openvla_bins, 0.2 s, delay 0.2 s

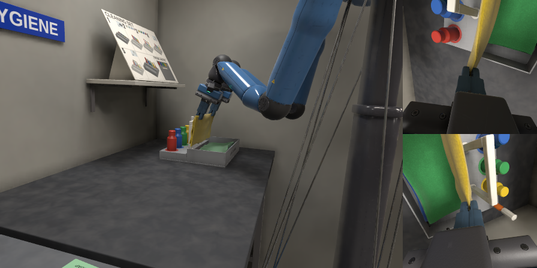R 51 -100 1280, -40 88 26, -87 -45 20, 4. L -7 -74 1106, -40 88 25, 87 45 -20, 4. Base. Camera 312, 4 -99 -17

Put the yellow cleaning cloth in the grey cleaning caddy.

131 132 142 127 128 126 0 132 133 143 127 128 126 0 128 128 128
